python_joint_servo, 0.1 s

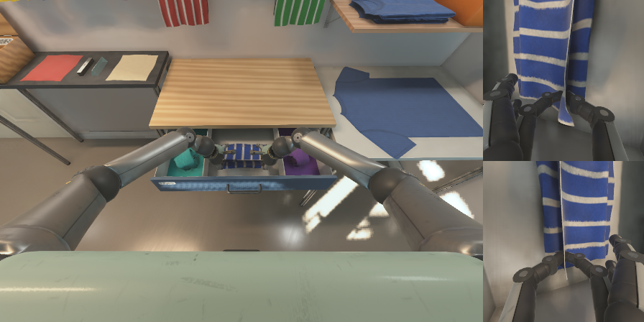R joints 45 28 -67 76 -49 -34 106, 605 -103 697, 32 21 -92, 94 2 33, 0, tips 0 -7 142, 23 78 145, 0 5 144, -23 78 145. L joints 46 26 -68 73 -49 -34 107, 610 93 691, 32 -20 -93, -95 -1 -33, 0, tips 0 7 141, 23 -78 145, 0 -5 144, -23 -78 145. Torso joints 739. Base. Head 0 57. Camera 123 0 1452, 54 0 -84, 0 -100 0
right.servo_j([0.793, 0.494, -1.174, 1.326, -0.861, -0.592, 1.854])
right.gripper.move(0.000)
right.move_thumb(0.000, -0.007, 0.142)
right.move_index(0.023, 0.078, 0.145)
right.move_middle(0.000, 0.005, 0.144)
right.move_ring(-0.023, 0.078, 0.145)
left.servo_j([0.802, 0.453, -1.186, 1.275, -0.850, -0.599, 1.867])
left.gripper.move(0.000)
left.move_thumb(0.000, 0.007, 0.141)
left.move_index(0.023, -0.078, 0.145)
left.move_middle(0.000, -0.005, 0.144)
left.move_ring(-0.023, -0.078, 0.145)
torso.move(0.739)
base.move(0.000, 0.000, 0.000)
head.move(0.001, 1.002)

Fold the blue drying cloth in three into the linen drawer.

right.servo_j([0.798, 0.483, -1.168, 1.307, -0.891, -0.584, 1.865])
right.move_thumb(0.000, 0.016, 0.128)
right.move_middle(0.000, -0.031, 0.118)
left.servo_j([0.808, 0.436, -1.178, 1.256, -0.881, -0.589, 1.879])
left.move_thumb(0.000, -0.015, 0.128)
left.move_middle(0.000, 0.030, 0.117)
base.move(0.000, 0.000, -0.001)
head.move(0.001, 1.000)
